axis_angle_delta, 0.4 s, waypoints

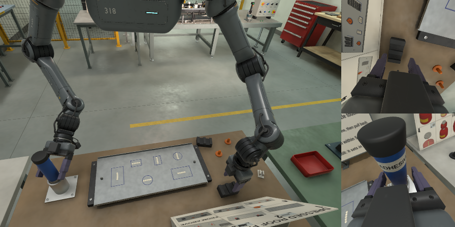R 388 -307 120, 89 -11 -45, -12 -99 0, 72. L 380 397 69, 0 0 -100, -97 -24 0, 61. Base. Camera 751 101 758, -75 5 -66, 2 100 5

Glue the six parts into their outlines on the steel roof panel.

right position: 0.0 0.0 0.0
left position: 1.0 -0.6 0.0; rotation: 1.00 -0.07 -0.02 0.1
base: 0.0 0.0 0.0
